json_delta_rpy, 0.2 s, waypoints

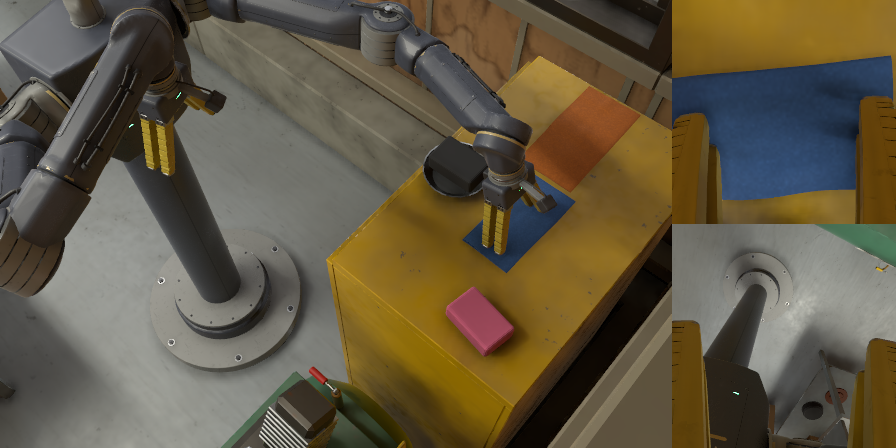R 351 -101 278, 0 0 -100, 18 -98 0, 110. L 864 214 10, 30 -5 -95, -16 -99 0, 103. Camera 1048 -496 1237, -34 37 -87, 81 59 -7

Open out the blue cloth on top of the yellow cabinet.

{"right": {"position": {"x": 0.1, "y": 0.0, "z": 0.0}}, "left": {"position": {"x": -9.2, "y": -12.9, "z": -5.0}, "rotation": {"roll": 0.2, "pitch": 0.1, "yaw": 0.1}}}
